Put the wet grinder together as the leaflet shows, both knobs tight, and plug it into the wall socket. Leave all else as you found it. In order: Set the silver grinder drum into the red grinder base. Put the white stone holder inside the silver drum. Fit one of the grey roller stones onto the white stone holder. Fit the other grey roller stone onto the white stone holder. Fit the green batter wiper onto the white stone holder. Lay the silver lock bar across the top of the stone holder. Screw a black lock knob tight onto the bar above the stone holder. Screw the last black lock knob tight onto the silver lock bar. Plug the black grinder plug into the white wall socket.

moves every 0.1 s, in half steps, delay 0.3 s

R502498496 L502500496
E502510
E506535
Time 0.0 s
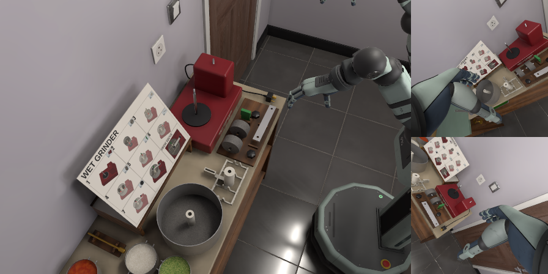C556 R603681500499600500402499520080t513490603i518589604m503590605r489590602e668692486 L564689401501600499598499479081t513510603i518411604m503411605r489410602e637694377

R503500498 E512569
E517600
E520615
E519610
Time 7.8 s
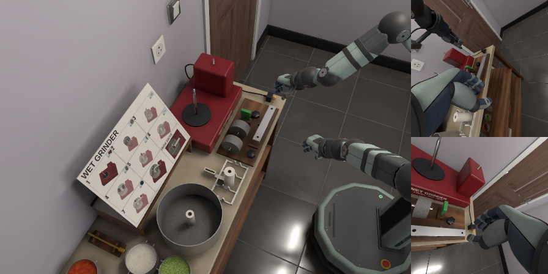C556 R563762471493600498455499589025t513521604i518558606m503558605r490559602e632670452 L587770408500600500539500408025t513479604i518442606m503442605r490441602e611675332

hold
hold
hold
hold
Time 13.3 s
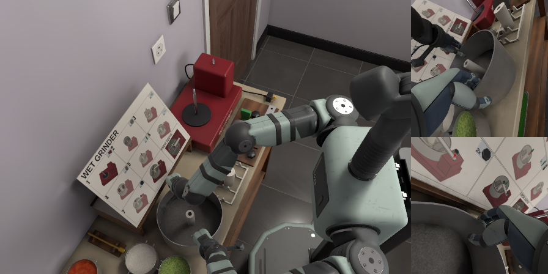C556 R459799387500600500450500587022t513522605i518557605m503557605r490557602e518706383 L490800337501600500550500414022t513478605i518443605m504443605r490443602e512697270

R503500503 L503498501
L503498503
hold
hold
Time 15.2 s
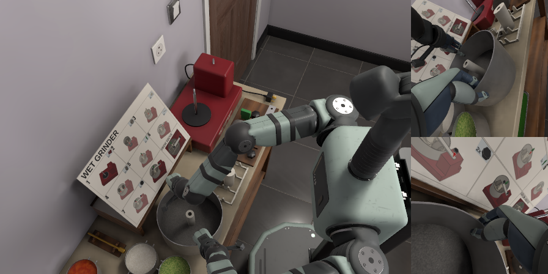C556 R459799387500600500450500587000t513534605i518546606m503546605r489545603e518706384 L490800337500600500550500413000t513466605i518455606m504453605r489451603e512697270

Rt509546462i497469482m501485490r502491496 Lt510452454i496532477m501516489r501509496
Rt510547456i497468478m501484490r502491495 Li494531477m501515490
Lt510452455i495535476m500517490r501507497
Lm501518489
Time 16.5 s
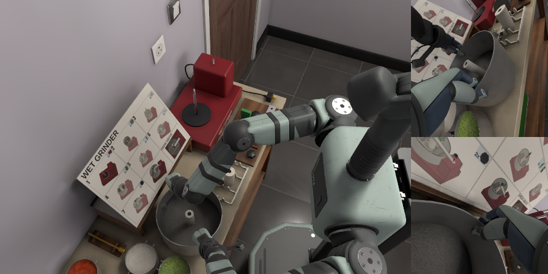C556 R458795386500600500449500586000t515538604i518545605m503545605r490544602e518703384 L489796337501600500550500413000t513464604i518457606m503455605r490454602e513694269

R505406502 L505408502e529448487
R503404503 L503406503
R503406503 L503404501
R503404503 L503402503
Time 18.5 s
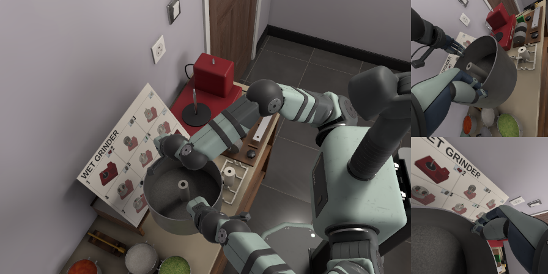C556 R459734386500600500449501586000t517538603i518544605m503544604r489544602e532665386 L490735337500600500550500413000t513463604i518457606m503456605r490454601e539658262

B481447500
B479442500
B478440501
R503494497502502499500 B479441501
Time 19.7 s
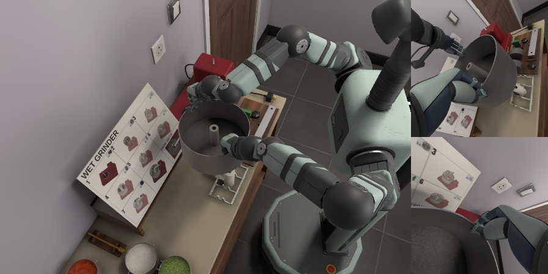C556 R483734438500600499449501586000t517538604i518544605m503544604r489544602e555666436 L514735388500600499550499413000t513463604i518457606m503455605r490454601e563658312

Rt506546456r502491496
hold
hold
hold
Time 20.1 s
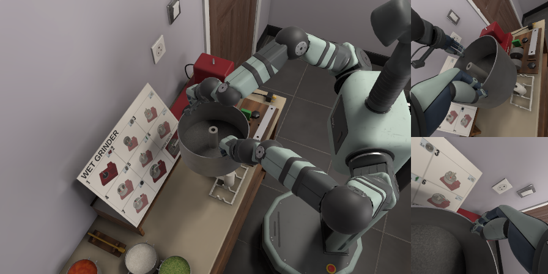C556 R481734435501600500449500586000t517538604i518544605m503544604r489544602e555666436 L513736386500600500550500413000t512463604i518457606m503455605r490454601e563658312

hold
hold
hold
R504490516500500500500 L502490516
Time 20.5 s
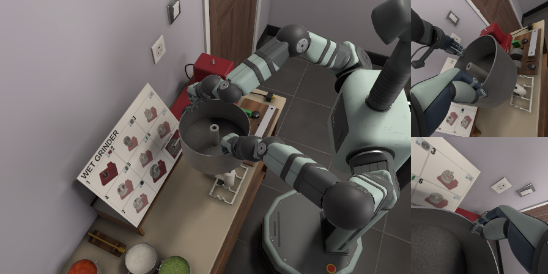C556 R483734437500600500449501586000t517538604i518544605m503544604r489544602e555665436 L514735388500600500550500413000t513463604i518457606m503455605r490454601e563658312

R500488534 L500488534
R492486554 L491486552
R487486564 L485486565
R481484577 L479484576
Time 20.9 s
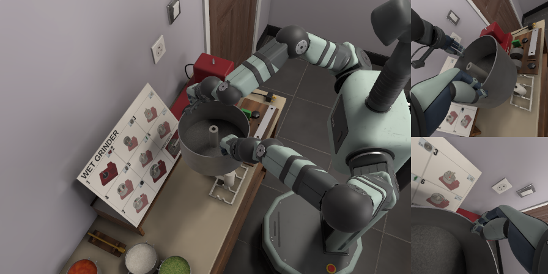C556 R482734437501600500448500586000t517538604i518544605m503544604r489544602e555665437 L513735387500600500550500413000t512464604i518457606m503456605r490454601e563657313

R478484585 L478482585
R478484591 L478482591
R479484595 L479482593
R481486594 L479486593
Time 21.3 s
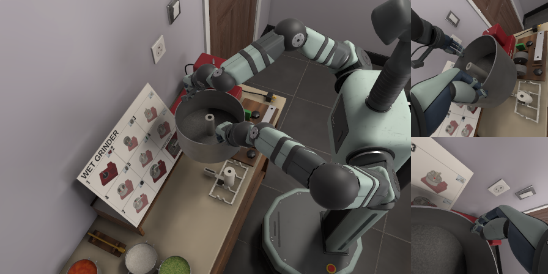C556 R478732449501600500448501585000t517538604i518545605m503544604r489544602e554665443 L509734400500600500550499413000t513464604i518457606m503456605r490454601e557656324

R479486593 L476488592
R478490591501504502500 L476490592
R477490589 L476490590501500502500
R479492587 L476490586
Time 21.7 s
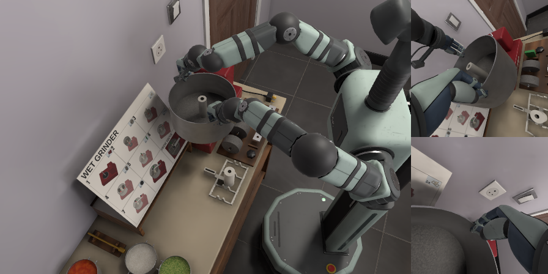C556 R472731469501600500448501585000t517538604i518544605m503544604r489543602e552667452 L503732419500600499550499413000t513464604i518457606m503456605r490454601e551656341

R481490582t505546457r502490495 L478488580
R486490571 L483488570
R490488559 L487490556
R496488540501502502500 L490490538
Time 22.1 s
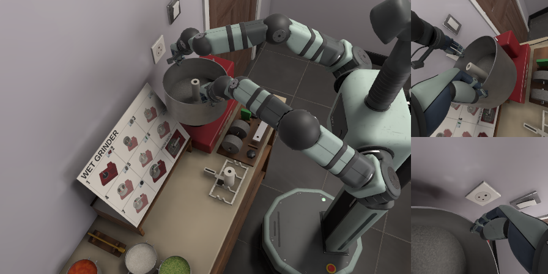C556 R465731489501600500449501586000t517538604i518544605m503544605r489544602e548674458 L497732439500600499549499413000t513464604i518457606m503456605r490454601e548662360

R501488525 L495490521
L500488506
R510490498
R513490495
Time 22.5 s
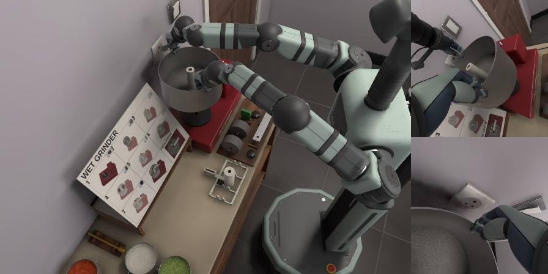C556 R461731502501600500448501586000t516538604i518544605m503544605r490544602e543684461 L493733453501600499549499413000t513463604i518457606m503456605r490454601e547668374

hold
L504490492
hold
R514492497 L508496493
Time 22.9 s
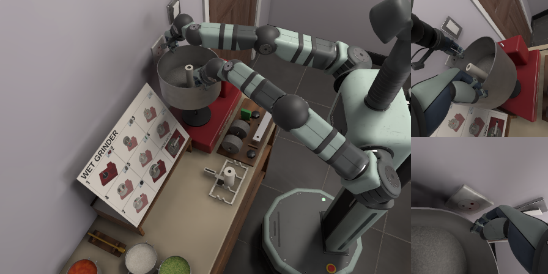C556 R460731504501600500448501586000t516538604i518544605m503544605r490544602e543687462 L492732455500600500550500413000t513463604i518457606m503456605r490455601e548669376

R518492496503502501500 L512498491503500501500
R521492494505502502500 L514500491504500500500
R521492494 L514500491504498500500
R521492494504504500500 L514500493505498502500
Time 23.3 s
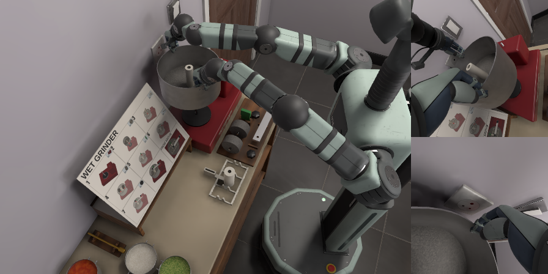C556 R460731504501600500448500586000t516538604i518544605m503544605r490544602e543687462 L492733455500600500550500413000t513463604i518457606m503456605r490454601e548669376

R520494497504502500500 L512500493505500502500
R518494496504502500500 L511500494
R516496496 L509502495
R513498495503502501500 L509502495502500499500
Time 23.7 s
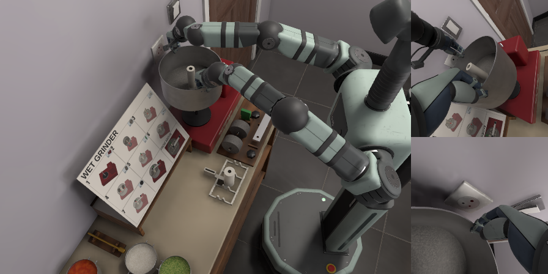C556 R462731504500600503449498586000t516538604i518544605m503544605r490544602e544683462 L494735455500600503550503413000t513464604i518457606m503456605r490454601e547669373

R513500495 L506502493
R511500494 L506502493
R511500494 L507502495501498502500e490516502
R511502496 L507502495e491516503
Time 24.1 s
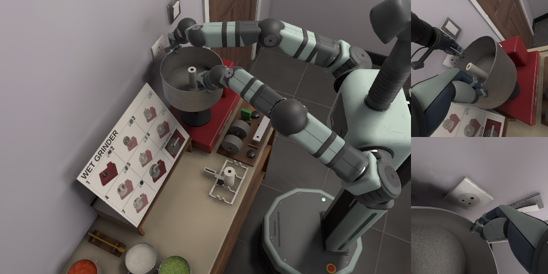C556 R463733504500600505449496586000t516538604i518544605m503544605r490544602e545680463 L495737455500600504549504413000t513464604i518457606m503456605r490455601e546669372

R511502496 L506502493e491514505
R511502496 L507502495t511451454r500505498e496510508
R509500497 L507500495e496510508
R509502497 L505502496e496512508
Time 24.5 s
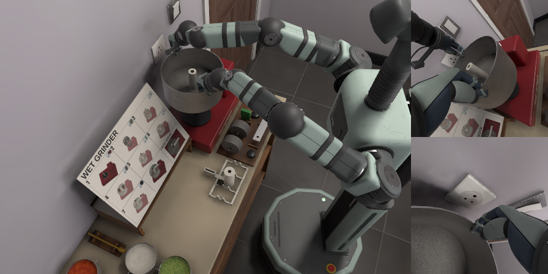C556 R463735504500600505449496586000t516538604i518545605m503544605r490544602e545680463 L495739455499600505550505413000t513464604i518457606m503456605r490454601e544671371

R511500496 L504502494e495512508
R511502496 L504502494e496510508
R511500496 L507500495
R511502494 L507502495
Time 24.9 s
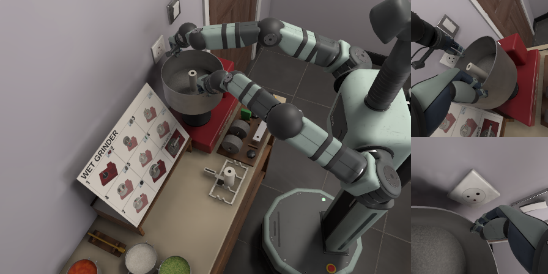C556 R463737504500600505449496586000t516538604i518545605m503544605r490544602e545681464 L495741455499600505550505413000t513464604i518457606m503456605r490454601e544672371

R509500495 L507502495
R509502497 L507502495
R509500497 L505500496
R511500496 L505502496
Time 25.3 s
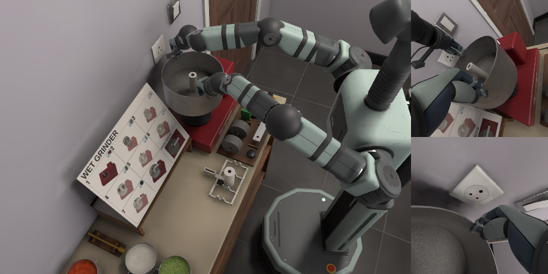C556 R463739504500600505449496586000t516538604i518545605m503544605r490544602e545681464 L494744454499600505550505413000t513464604i518457606m503456605r490454601e543673372

R509500495 L505502496
R509500495 L507500495
hold
L504492494
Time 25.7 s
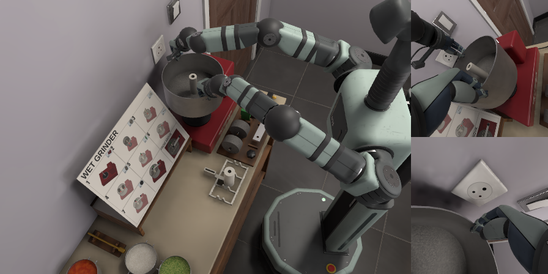C556 R463741504500600505449496586000t516538604i518545605m503544605r490544602e545682465 L495746455499600505550505413000t513464604i518457606m503456605r490454601e543674372

hold
hold
hold
hold
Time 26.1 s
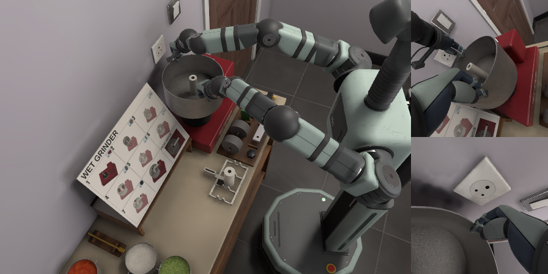C556 R463743504500600505449496586000t516538604i518545605m503544605r490544602e545683465 L495747454499600505550505413000t513464604i518457606m503456605r490454601e543675372

R511490494
R514488491
R516486490
hold
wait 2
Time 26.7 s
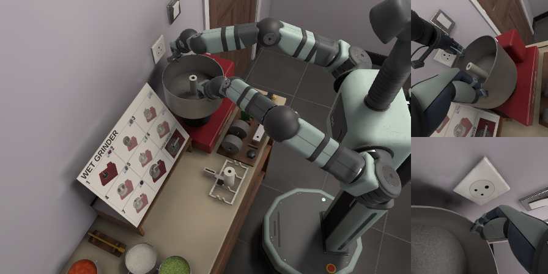C556 R463742504500600505449495586000t516538604i518545605m503545605r490544602e545682465 L495747454499600505550504413000t513464604i518458606m503456605r490455601e543675372

R511512494 L504508500
R511530494 L504528500
R511548494 L504546500
R511554494 L504550500
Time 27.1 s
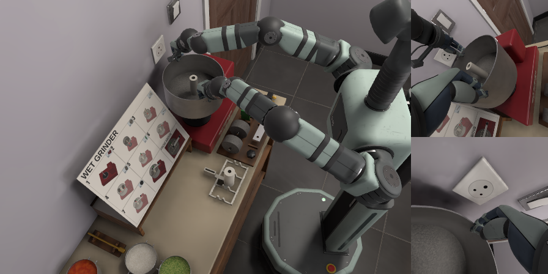C556 R464742504499600505449495586000t516538604i518545605m503545605r490544602e545681465 L495747454499600505550504413000t513464604i518458606m503456605r490455601e543675372

R511558494 L504554500
R511558494 L507554502
R512556493 L507554502
R512554493 L507552502
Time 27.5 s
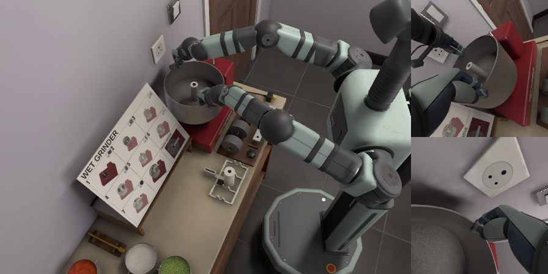C556 R464754504500600505449495586000t516538603i518545605m503545605r490544602e544685467 L495759454499600505550504413000t512464604i518458605m503456605r490455601e541680373

R512544493 L507542502i496532477m502516490
R512534493t504544459r501489494 L509534501
R512522491 L510522503
R512516491 L510516503
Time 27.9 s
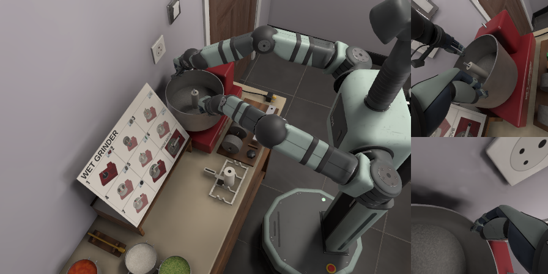C556 R464764504499600506449495586000t516539603i518545606m503545605r490544602e542691468 L494769454499600505550505414000t512464604i518458605m503456605r490455601e538687375

R512516491 L509516501
R512516491 L509516501
R512510491 L509510501
hold
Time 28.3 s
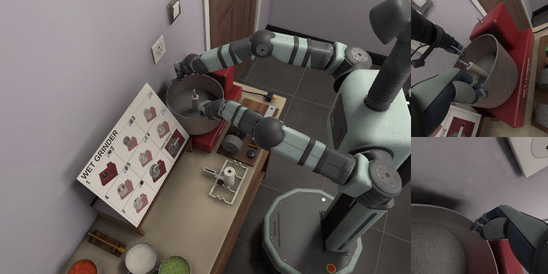C556 R464772504499600506449495586000t516539603i518545606m503545605r491544602e541696468 L494776455499600505550505414000t512465604i518458605m503456605r490455601e538691376

hold
hold
R510500492499500498500t502537472i497474485m501487492r500492496 L507498502t508457469i497525485m502512493r500504499
R510498492500500500500t499515493i499491496m500495498r500497499 L504494500t502483493i499509496m501504498r500501500
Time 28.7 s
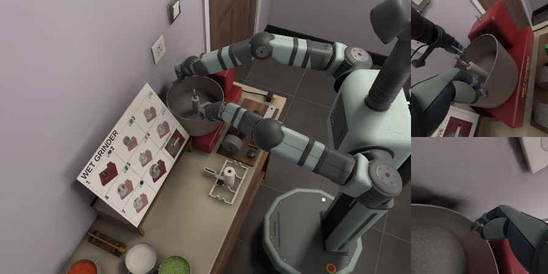C556 R464774504499600506449495586000t516539603i518546606m503545605r491544602e541698468 L494778455499600505550505414000t512465604i518458605m503456605r490455601e537693377

Rt500499500i500501500m500501500r501500500 L504494499t500501500i500499500m501500500r500499500
R510494492r501500500 Lm501499500
Rt500499500r501500499 Lt501500499i500499500
Rt500499500i500499499m500500499r500500499 Lt501499499i500499500m500499500r500498500
R508502493t500497500i500501499m500501499r500502499 Lt501501499i500497500m500497500r500496500
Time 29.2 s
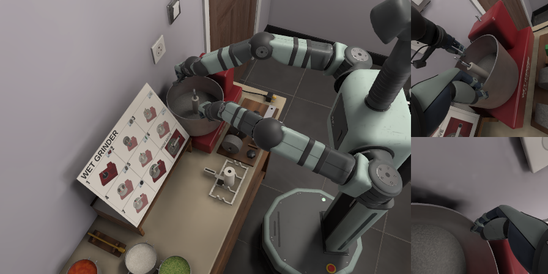C556 R464774504499600506448494585000t516538604i518547606m503546606r490545603e541698468 L494778455499600505550505413000t512466605i518458605m502456605r490454602e537693377

Rt499492500i500504499m500505499r500506499 Lt501505499i500493500m500494500r500493500
Rt498488501i499508499m501510499r499510499 Lt501509500i500490500m500490500r500490500
R507498495t497486501i499512498m501513499r499511499 L503496497t500510500i500489500m500489500r500488500
R508482497t498486500i499511499m500512500r499511500 L503478497t500510500i500489500m500488500r500488501
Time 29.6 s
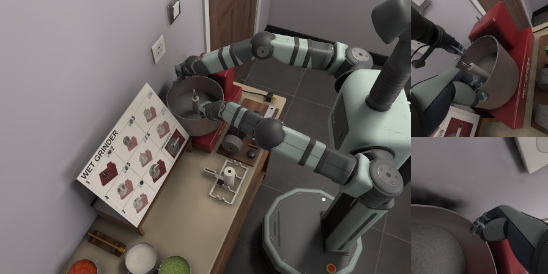C556 R464773504498600506449494586001t516536604i518550606m503549605r491548603e541697467 L494777455499600505550505414001t512469604i518456606m503454605r490452602e538693377

R506460498t498487500i500510500m500510501r499510500 L503456497t500510500i500489500m500488500r500488501
R506434498t499487500i500509501m500510501r499511501 L503432490501500502500t500511500i500489500m500488500r500488500
R506416498t499488500i500510501m500510500r500511500 L502422478500502500500i500491500
R511410490500498500500t500488500i500510500m500510500r500511500 L498424454500506500500m501497500r500496500e498452454
